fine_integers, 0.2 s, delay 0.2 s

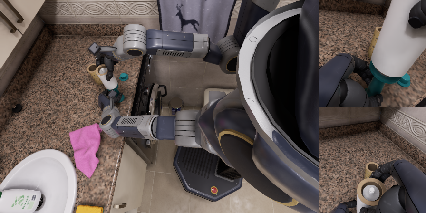R 542 -6 1081, 29 37 -88, 81 -59 2, 46, tips 15 17 124, 24 77 125, 7 78 125, -10 43 56, -22 42 51. L 544 -4 926, -1 -79 -61, -100 1 0, 19, tips 15 -30 124, 23 -63 125, 7 -64 125, -10 -43 56, -22 -42 51. Base. Camera 157 291 1595, 23 -39 -89, -93 -35 -9
54176,-591,108117,-25446,-13065,-6543,4564,1533,1675,12434,2406,7693,12530,678,7785,12548,-1013,4320,5581,-2206,4210,5082,54361,-374,92606,16682,-16870,8176,1905,1537,-2953,12373,2335,-6274,12494,667,-6441,12491,-964,-4265,5595,-2186,-4183,5075,0,0,0

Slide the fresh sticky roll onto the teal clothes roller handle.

54178,-537,107088,-25436,-13047,-6549,3139,1654,2715,12284,2323,7164,12483,663,7236,12427,-1026,4345,5570,-2134,4128,5149,54201,-375,92258,16678,-16866,8125,401,1579,-5767,11267,2147,-4780,11912,579,-4969,11916,-974,-4287,5588,-2153,-4185,5068,-1,-1,0
